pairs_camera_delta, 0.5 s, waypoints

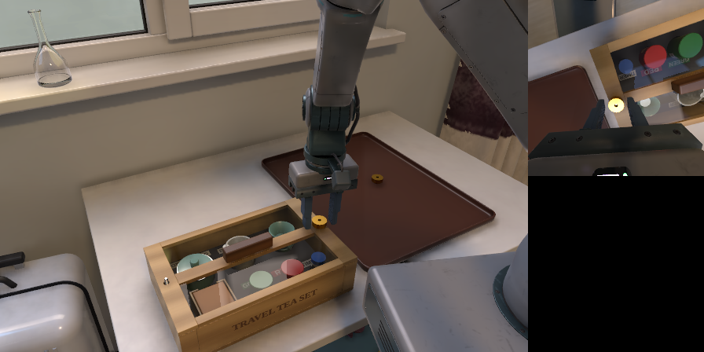R 104 80 775, 2 83 55, -97 15 -20, 40. Base. Camera 594, -1 -84 -55

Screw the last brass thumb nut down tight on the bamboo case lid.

position x=+0 y=-9 z=-5 rotation rx=+0.0 ry=-0.4 rz=-0.3
